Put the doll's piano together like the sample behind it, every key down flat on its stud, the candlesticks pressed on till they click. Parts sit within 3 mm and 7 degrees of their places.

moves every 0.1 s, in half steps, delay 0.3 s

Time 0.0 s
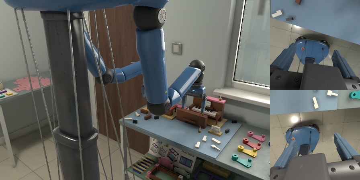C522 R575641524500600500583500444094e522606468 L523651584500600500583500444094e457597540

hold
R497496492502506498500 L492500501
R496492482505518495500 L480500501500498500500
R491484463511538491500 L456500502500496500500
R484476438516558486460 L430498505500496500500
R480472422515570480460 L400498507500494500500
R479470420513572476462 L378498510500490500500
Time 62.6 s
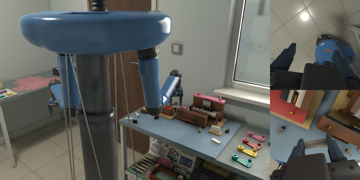C522 R567677623507599511599492509055e526647551 L363695616500600500599500512094e407650550

R471520587485436506500
R477522568490450503500
R484520550498462500500
R492516531502476500500
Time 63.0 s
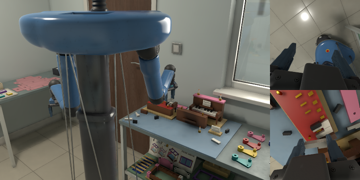C522 R560679645501600501579499562055e531638572 L363695616500600500599500512094e407650550

R496512517502488500500
R499508506
R500506500
hold
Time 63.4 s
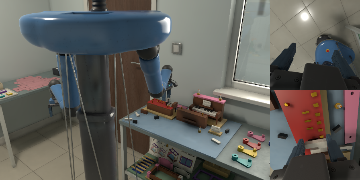C522 R557683653500600500565500576055e531634578 L363695616500600500599500512094e407650550

hold
hold
hold
R500500500
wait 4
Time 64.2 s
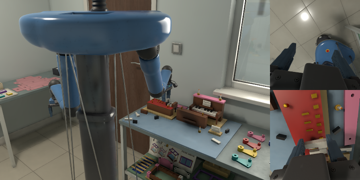C522 R557684653500600500565500576055e531634578 L363695616500600500599500512094e407650550

R500500502500498500500
R500506500
R500512500
R500516498
R500516498
R500516498
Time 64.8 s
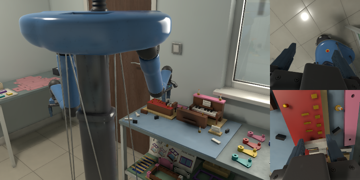C522 R557685653500600500564500577055e531634578 L363695616500600500599500512094e407650550

R502514500
R502512498
R500510500
hold
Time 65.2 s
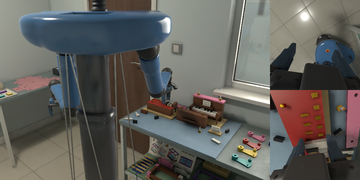C522 R558689653500600500564500577055e531634578 L363695616500600500599500512094e407650550

R500502500
hold
hold
R500502500500500502510
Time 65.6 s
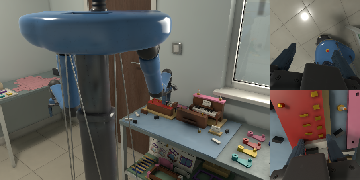C522 R558690653501600500564499577055e531634578 L363695616500600500599500512094e407650550

R500502500500500502507
hold
hold
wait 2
R498490498
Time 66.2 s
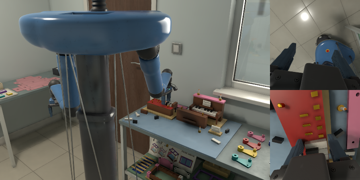C522 R558690653500600500564500577064e531635578 L363695616500600500599500512094e407650550

R498474498
R489468495500504500500
R474474489500510500500
R457484481500518500500
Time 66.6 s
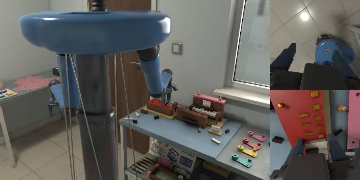C522 R557688653500600500564500577062e531635578 L363695616500600500599500512094e407650550

R438492474500526500500
R417500465498532500500
R398506457498540500500
R387512452500544500500
